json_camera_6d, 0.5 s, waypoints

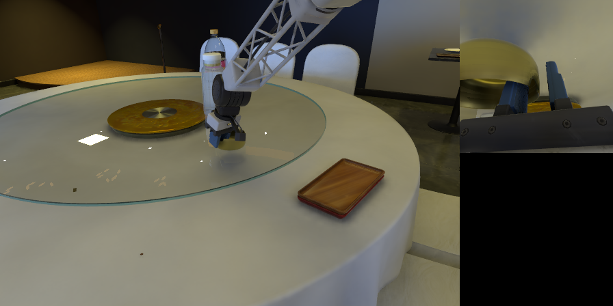R -37 -41 1023, -22 74 63, -75 28 -60, 26. Camera 490, -3 -90 -44
{"arm": {"position": [-0.037, -0.041, 1.023], "rotation": [0.624, 0.606, -0.493, -0.749, 0.284, -0.599], "gripper": 0.026}}

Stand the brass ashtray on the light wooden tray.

{"arm": {"position": [-0.038, -0.041, 1.023], "rotation": [0.624, 0.606, -0.493, -0.749, 0.284, -0.599], "gripper": 0.000}}
